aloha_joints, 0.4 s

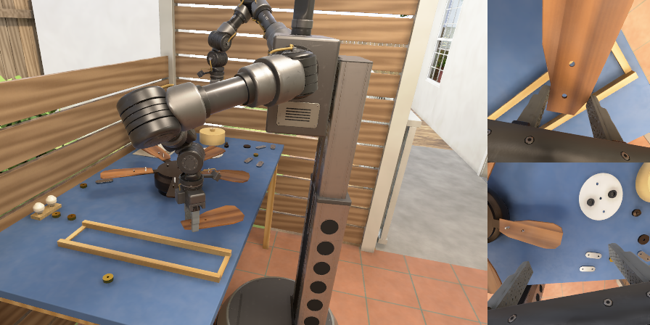R joints -33 133 4 127 -40 9 146, 383 -449 1074, 0 0 -100, 0 -100 0, 110. L joints 79 42 -119 129 -65 -29 24, 330 278 880, 0 0 -100, -52 85 0, 53. Torso joints 841. Base. Camera 129 1105 1436, 6 -92 -39, -99 -9 6
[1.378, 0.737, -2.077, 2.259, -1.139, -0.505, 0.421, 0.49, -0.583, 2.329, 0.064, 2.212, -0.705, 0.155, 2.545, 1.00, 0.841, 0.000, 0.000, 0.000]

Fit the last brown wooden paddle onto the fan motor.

[1.460, 0.483, -2.015, 2.169, -1.197, -0.353, -0.036, 0.38, -0.582, 2.328, 0.064, 2.212, -0.705, 0.156, 2.544, 1.00, 0.841, 0.000, 0.000, 0.000]
